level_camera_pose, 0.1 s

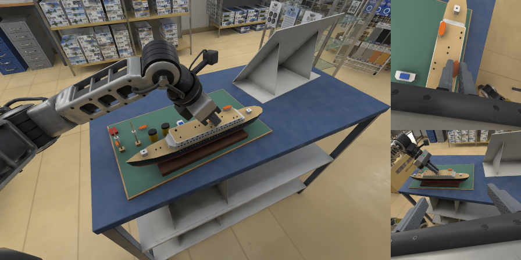R 382 115 139, -59 40 70, 74 -8 67, 110. L 48 306 337, 50 82 27, 48 0 -88, 12. Base. Head 13 46. Camera 446, 0 72 69, 100 0 0
R596529285441540570574492567110 L512576334550582527548500412012 B500500500 E500500

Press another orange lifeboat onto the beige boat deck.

R595529285 L512577334551582527548500412000
